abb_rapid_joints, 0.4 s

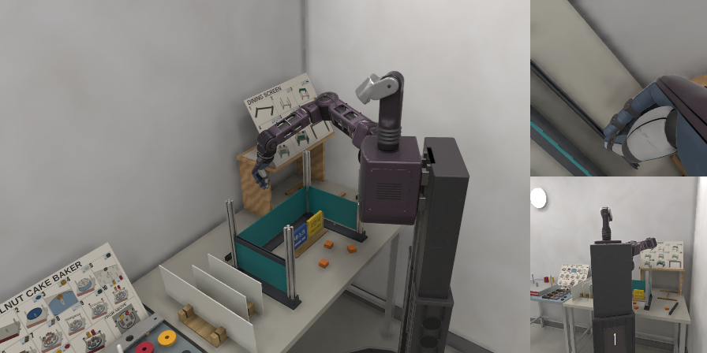R joints 106 60 -121 102 79 -68 69, 479 -287 256, -35 12 -93, 84 -40 -37, 0, tips 12 36 104, 18 45 105, 4 44 105, -10 44 102, -23 45 92. Torso joints 795. Base. Camera 139 1177 1157, 20 -85 -50, -98 -19 -7
MoveAbsJ [105.7,59.6,-120.9,102.2,78.6,-67.5,69.4], vmax, fine, tool0;
g_MoveTo 0.0;
Set_thumb [12.4,35.9,104.2];
Set_index [17.6,45.5,105.4];
Set_middle [3.5,43.8,104.9];
Set_ring [-10.3,44.0,102.5];
Set_little [-23.4,45.2,91.8];
Set_torso [794.5];
Set_base [0.0,0.0,0.0];

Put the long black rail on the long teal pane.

MoveAbsJ [95.6,56.4,-121.5,94.5,70.2,-57.5,74.5], vmax, fine, tool0;
g_MoveTo 20.6;
Set_thumb [12.4,22.9,104.2];
Set_index [17.6,56.5,105.4];
Set_middle [3.5,56.7,105.0];
Set_ring [-10.4,56.8,102.5];
Set_little [-23.4,57.2,91.8];
Set_base [0.3,0.1,0.0];
